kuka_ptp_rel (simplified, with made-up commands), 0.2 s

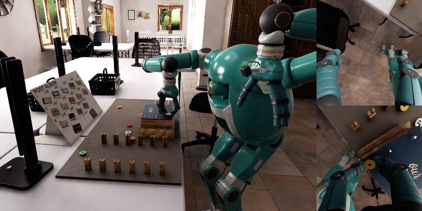R joints 102 42 -62 116 -92 100 -31, 397 -25 873, 0 -1 -100, 60 -80 0, 16, tips 0 -18 145, 12 17 146, -12 15 146. L joints 86 129 -42 120 -55 96 -66, 319 424 1053, 0 0 -100, 0 -100 0, 126, tips 0 75 145, 12 -74 147, -12 -74 147. Torso joints 392. Base. Camera 776 847 1275, -33 -88 -35, -94 35 1

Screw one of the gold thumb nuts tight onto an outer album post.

R: PTP_REL {A1 -0.54, A2 -0.23, A3 0.53, A4 -0.69, A5 0.10, A6 0.21, A7 23.71}
R: GRIP(1.0)
